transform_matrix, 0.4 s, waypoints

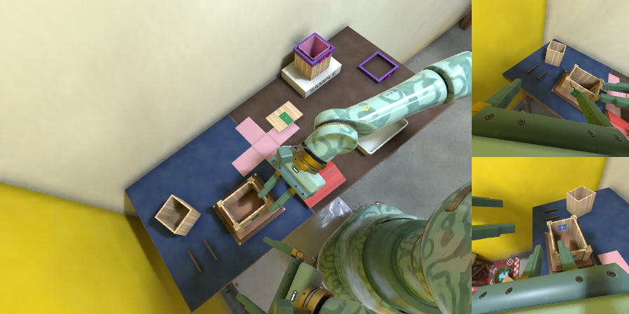R 391 202 116, 9 81 -57, 99 -11 -1, 30. L 302 323 138, 79 28 -55, 33 -95 -1, 110. Base. Camera 284 262 712, 37 -12 -92, -67 -72 -17
right matrix: 0.072 0.994 0.087 0.391 0.570 -0.113 0.814 0.202 0.818 -0.009 -0.575 0.116; gripper: 0.030
left matrix: 0.521 0.327 0.788 0.302 0.174 -0.945 0.277 0.323 0.836 -0.007 -0.549 0.138; gripper: 0.110
base: 0.000 0.000 0.000

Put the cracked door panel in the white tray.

right matrix: 0.071 0.993 0.096 0.397 0.572 -0.119 0.812 0.249 0.817 -0.003 -0.576 0.071
left matrix: 0.519 0.327 0.790 0.302 0.175 -0.945 0.276 0.323 0.836 -0.005 -0.548 0.138
